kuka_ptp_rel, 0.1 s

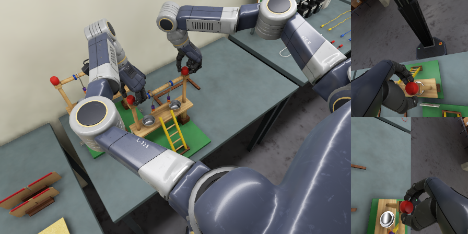R joints 2 99 -106 43 99 -107 155, 584 -100 371, 11 21 -97, -44 -86 -24, 27, tips 14 23 124, 24 65 125, 6 66 125, -10 43 56, -22 42 51. L joints 13 91 -85 35 106 -108 -125, 581 151 371, 20 12 -97, 85 47 23, 32, tips 14 -24 124, 23 -70 124, 6 -72 125, -10 -41 60, -22 -40 55. Torso joints 816. Base. Camera 75 316 951, 48 -34 -81, -59 -81 -1

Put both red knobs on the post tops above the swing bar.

R: PTP_REL {A1 1.00, A2 1.56, A3 -1.79, A4 3.75, A5 -0.74, A6 2.93, A7 -8.21}
R: GRIP(32.8)
L: PTP_REL {A1 2.94, A2 -0.59, A3 1.28, A4 3.32, A5 1.18, A6 3.70, A7 11.06}
L: GRIP(33.8)
L: SET_ring({ring_x 0.0, ring_y -0.5, ring_z 2.1})
L: SET_little({little_x 0.0, little_y -0.1, little_z 1.2})
